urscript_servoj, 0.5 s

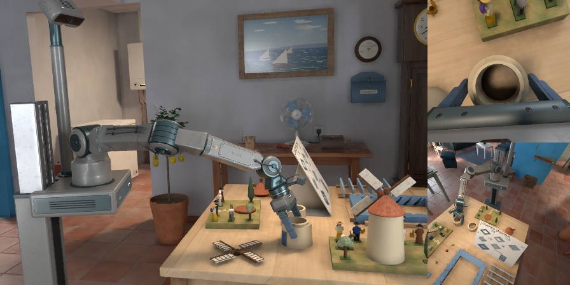R joints -139 -82 -123 58 -83 48 45, 784 -238 851, 38 -17 -91, -42 -91 -1, 110. Torso joints 592. Base. Camera 479 -1531 1347, 3 99 -15, 100 -4 -4
servoj([-2.4315, -1.4385, -2.1381, 1.0106, -1.4462, 0.8400, 0.7860])
rq_move(0)
set_torso([0.592])
set_base([0.000, 0.000, 0.0000])

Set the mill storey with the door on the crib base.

servoj([-2.4235, -1.4182, -2.1298, 1.0263, -1.4388, 0.8518, 0.7862])
rq_move(59)
set_base([0.000, 0.000, -0.0001])
